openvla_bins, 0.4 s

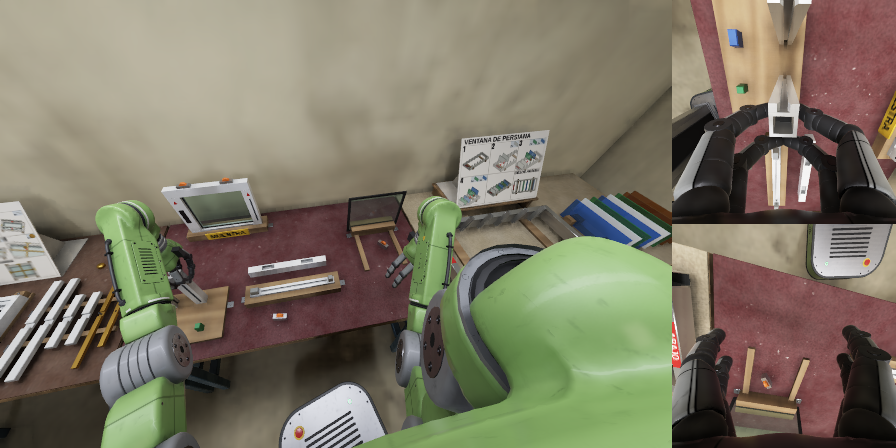R 238 146 710, 0 67 75, -90 32 -29, 126, tips 18 -74 147, 18 74 147, -18 74 147, -18 -74 147. L -458 159 678, 0 66 75, -18 -73 65, 19, tips 18 17 146, 18 -18 146, -18 -5 141, -18 5 141. Base. Camera 795, 0 -66 -75

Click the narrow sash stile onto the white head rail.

128 128 128 128 128 128 255 128 128 128 128 128 128 128 128 128 128 128 128 129 120 120 128 128 128 9 128 131 131 128 125 132 128 124 133 128 132 133 128 128 128
